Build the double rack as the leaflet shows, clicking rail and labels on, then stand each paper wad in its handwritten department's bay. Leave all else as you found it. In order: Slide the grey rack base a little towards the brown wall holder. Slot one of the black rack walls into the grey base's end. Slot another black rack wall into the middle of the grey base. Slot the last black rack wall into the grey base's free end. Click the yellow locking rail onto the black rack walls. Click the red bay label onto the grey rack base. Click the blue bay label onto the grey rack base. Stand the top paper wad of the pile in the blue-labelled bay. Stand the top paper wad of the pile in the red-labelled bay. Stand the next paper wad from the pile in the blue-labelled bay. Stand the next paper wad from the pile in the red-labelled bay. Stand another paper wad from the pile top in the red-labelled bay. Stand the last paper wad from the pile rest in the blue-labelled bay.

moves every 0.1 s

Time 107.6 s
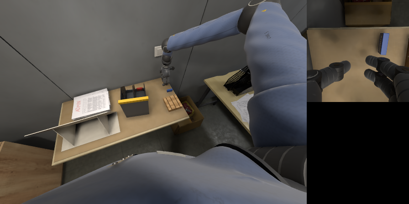C557 R528679427500600500526500404028t500474676i515525678m485524678e602535373 E495556

hold
hold
hold
R508501492
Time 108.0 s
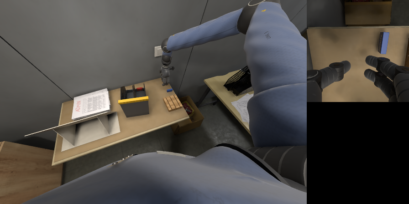C557 R528679427500600500527500404028t500474676i515525678m485524678e602535373 E495556

R518503485
R525504479
R527505477
R523508479
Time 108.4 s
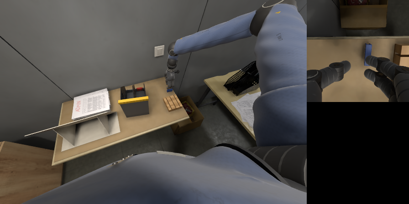C557 R539682418500600500527500404028t500474676i515525678m485524678e613535369 E495556

R517510484e518513493
R510514490e514523495
R503517496t500504500i500496500m500495500
R500516498i500495500m500494500
